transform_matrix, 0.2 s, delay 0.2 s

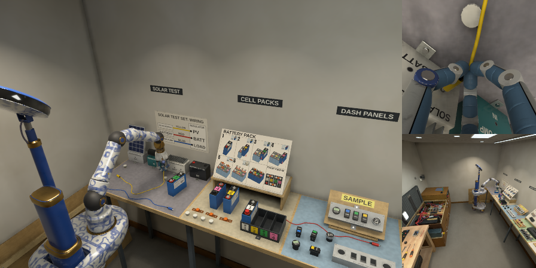R 615 -28 48, 6 0 -100, -26 97 -1, 1, tips 0 -9 147, 7 6 147, -5 5 147. Base. Camera -690 -1102 1114, 78 45 -44, 48 -88 -6
matrix: -0.964 -0.261 0.056 0.615 -0.261 0.965 0.001 -0.028 -0.054 -0.014 -0.998 0.048; gripper: 0.001; thumb: 0.000 -0.009 0.147; index: 0.007 0.006 0.147; middle: -0.005 0.005 0.147
base: 0.000 0.000 0.000

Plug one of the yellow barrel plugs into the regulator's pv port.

matrix: -0.964 -0.260 0.058 0.619 -0.261 0.965 0.001 -0.027 -0.056 -0.014 -0.998 0.047; gripper: 0.000; thumb: 0.000 0.003 0.141; index: -0.005 -0.003 0.139; middle: 0.007 -0.003 0.139
